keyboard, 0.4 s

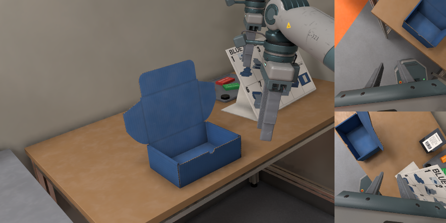R 237 363 1263, -17 99 2, 11 0 99, 50. L 183 388 773, -17 98 1, 11 1 99, 50. Base. Camera 1402, -4 38 92, 99 10 0

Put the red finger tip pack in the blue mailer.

R> s1 L> s1 B -4 -22 2.1
